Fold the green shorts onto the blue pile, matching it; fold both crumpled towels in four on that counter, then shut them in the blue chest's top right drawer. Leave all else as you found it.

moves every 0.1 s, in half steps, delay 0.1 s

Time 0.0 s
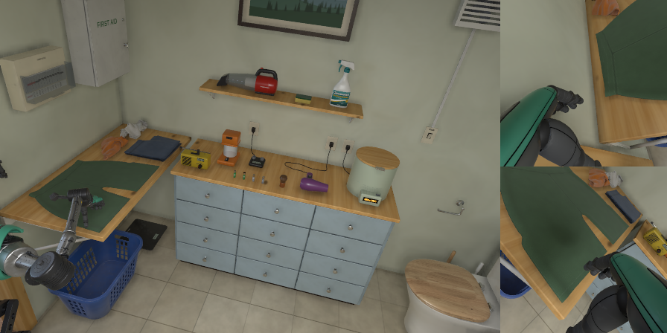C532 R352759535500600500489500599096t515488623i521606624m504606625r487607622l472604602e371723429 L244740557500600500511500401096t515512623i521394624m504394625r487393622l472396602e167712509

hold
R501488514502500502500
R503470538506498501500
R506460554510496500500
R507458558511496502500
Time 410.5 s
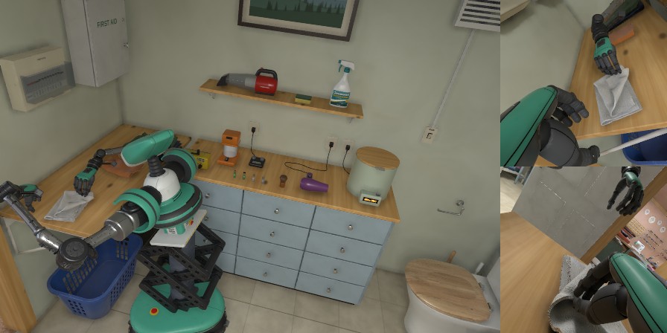C532 R318778597491591460480459411000t515539625i521553626m504551626r487550622l472551609e389748690 L301741526496598520516520403044t515482624i521424625m504423625r487423622l473422609e368740462

Rt500507499m500495499
Rt500508499m500496499
Rt500507499m500498500
Rt501510497i499496499m500498499
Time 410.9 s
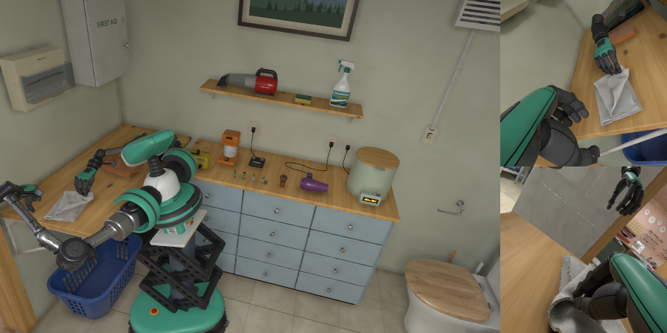C532 R318778597491591460480459411000t514541625i521550625m504548625r487547622l473549610e389748690 L301741526496598520516520403044t515482624i521424625m504423625r487423622l473422609e368740462

Rt503519492i499491496m501495497
Rt503525488i498486494m501493496
hold
hold
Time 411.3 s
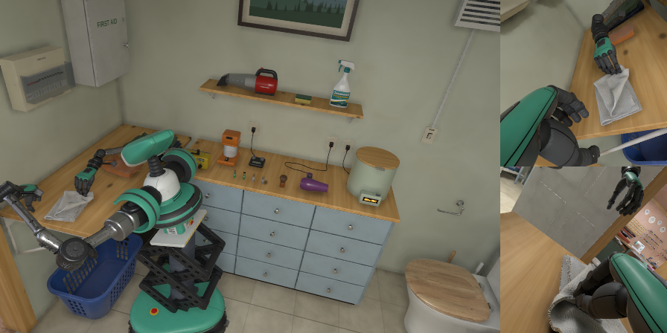C532 R318778597491591460480459411000t513545624i518552626m504548625r487547622l473549610e389748690 L301741526496598520516520403044t515482624i521424625m504423625r487423622l473422609e368740462

Rt504522490
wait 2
R503484503500502500500t504519492i501486495m501494497r500501500l499501500 L500500508498500500500t500501500i500499500l500499500
R508468508502506500500t503511496i502490496m500498498r500503500l499503500 L500500516496500499500t500502500i500498500m500499500r500499500l500498500
R512462516504506499500t502496500i502502499m500506499r500508500l499510500 L500500525494500499500
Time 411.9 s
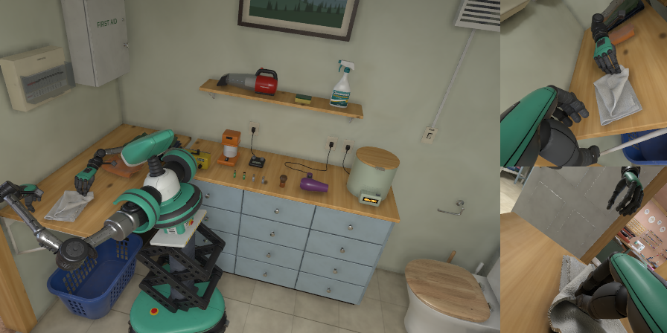C532 R319776597491592461479460411000t514544624i519552626m504548626r487547622l473549609e390747691 L301741527497598519516520403045t515483624i521424625m504423625r487423622l473421609e366740463

R515462519504506499500t501498500i501501500m500504500r500505500l499505500 L500502529494500499500i500498500m500498500r500498500l500498500
R518462523502506500500t501493500i500503499m500508501r500508500l500507500 L499504533494500499500t500501500m500499500
R520464526502506500500t501497501i500502500m500503501r500503500l501502500 L498504537494500499500t500501500m500499500
R522462532504510499500t501493500i500508500m500507500r500507500l501506500 L498506544494500499500t500501500m500499500l500499500
